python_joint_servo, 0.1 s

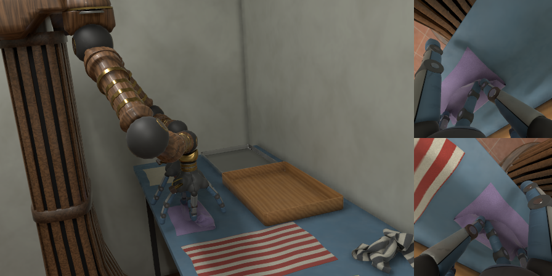R joints 78 63 -138 129 38 -77 -21, 352 -251 47, 0 0 -100, 0 100 0, 0, tips 0 -5 182, 116 0 176, 0 13 183, -115 0 177. L joints 33 35 -111 112 32 -97 -3, 352 -74 47, 0 0 -100, 0 100 0, 0, tips 0 4 181, 126 0 173, 5 -12 184, -129 0 171. Torso joints 512. Base. Camera 98 -1669 725, 22 94 -26, 97 -25 -8
right.servo_j([1.365, 1.093, -2.408, 2.244, 0.655, -1.339, -0.363])
right.gripper.move(0.000)
right.move_thumb(0.000, -0.005, 0.182)
right.move_index(0.116, 0.000, 0.176)
right.move_middle(0.000, 0.013, 0.183)
right.move_ring(-0.115, 0.000, 0.177)
left.servo_j([0.571, 0.605, -1.938, 1.963, 0.565, -1.695, -0.054])
left.gripper.move(0.000)
left.move_thumb(0.000, 0.004, 0.181)
left.move_index(0.126, 0.000, 0.173)
left.move_middle(0.005, -0.012, 0.184)
left.move_ring(-0.129, 0.000, 0.171)
torso.move(0.512)
base.move(0.000, 0.000, 0.000)

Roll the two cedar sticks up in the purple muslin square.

right.servo_j([1.364, 1.095, -2.405, 2.249, 0.658, -1.343, -0.361])
right.move_thumb(0.000, 0.022, 0.165)
right.move_middle(0.000, -0.025, 0.156)
right.move_ring(-0.116, 0.000, 0.177)
left.servo_j([0.569, 0.607, -1.933, 1.966, 0.568, -1.700, -0.055])
left.move_thumb(0.000, -0.022, 0.166)
left.move_index(0.130, 0.000, 0.170)
left.move_middle(0.000, 0.028, 0.157)
left.move_ring(-0.130, 0.000, 0.171)
